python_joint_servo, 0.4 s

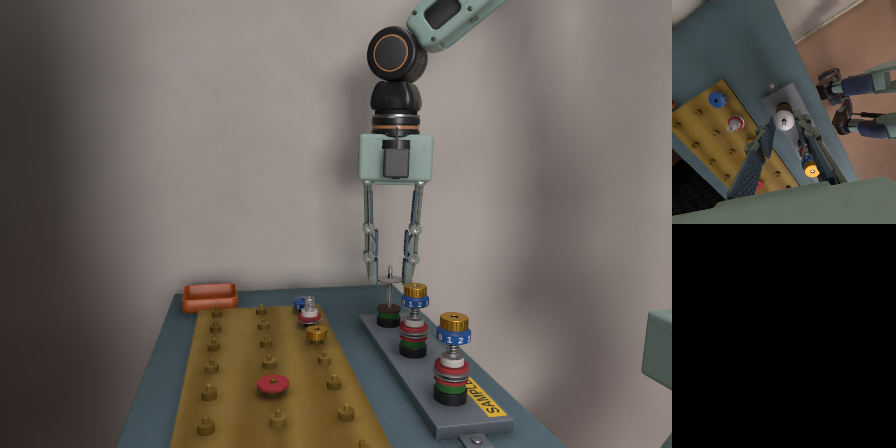R joints 55 16 18 112 -6 52 -109, 359 -274 949, 0 0 -100, -97 25 0, 33. Torso joints 304. Base. Camera 568 377 1125, -19 -97 -17, -98 20 1
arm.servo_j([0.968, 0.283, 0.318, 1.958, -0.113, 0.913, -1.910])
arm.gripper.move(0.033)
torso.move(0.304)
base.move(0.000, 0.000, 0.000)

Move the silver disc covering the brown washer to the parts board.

arm.servo_j([0.969, 0.235, 0.324, 1.910, -0.091, 1.006, -1.922])
arm.gripper.move(0.001)
